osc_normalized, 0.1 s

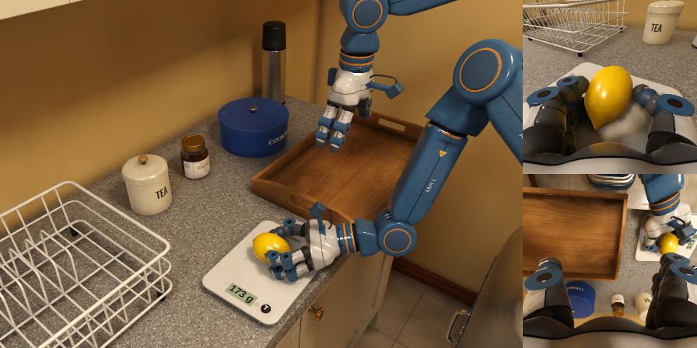R 493 7 245, 0 0 -100, 0 100 0, 115, tips 0 -72 116, 15 70 117, -15 70 117. L 515 197 49, 80 54 -25, 56 -83 0, 52, tips 0 39 116, 16 -33 117, -16 -38 117. Camera 175 683 655, 50 -64 -59, -79 -61 -1

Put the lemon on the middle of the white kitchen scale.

[0.000, 0.000, 0.000, 0.000, 0.000, 0.000, -1.00, 0.000, 0.000, 0.000, 0.000, 0.000, 0.000, 0.000, 0.000, 0.000, -0.027, -0.016, 0.042, 0.000, 0.000, 0.000, -0.25, 0.000, 0.048, 0.000, -0.003, -0.048, 0.000, 0.006, -0.047, 0.000]
